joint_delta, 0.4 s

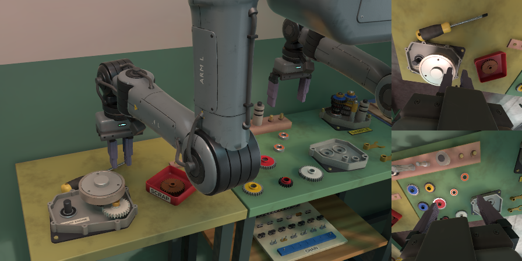R joints 0 -2 -1 101 -9 -101 10, 429 -220 156, 0 0 -100, 0 -100 0, 94. L joints -15 -2 8 108 3 -93 -12, 343 298 115, 0 0 -100, 0 -100 0, 23. Torso joints 646. Base. Camera -480 511 682, 78 -38 -50, -41 -91 5

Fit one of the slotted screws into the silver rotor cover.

L564531347406538530622491 B500500500
